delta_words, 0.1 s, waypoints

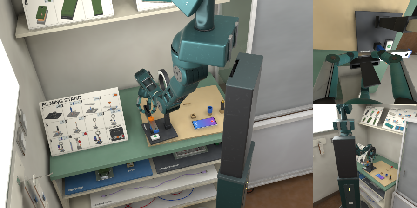R -132 1249 1466, -1 98 -21, -18 -20 -96, 39, tips 0 -28 152, 24 14 152, -24 14 152. Base. Camera 1375, -4 64 77, 100 7 0

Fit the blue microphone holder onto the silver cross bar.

R up 1 tipaway 1 tipright 1 open 1t500499500i500501500m499501500 B501500500
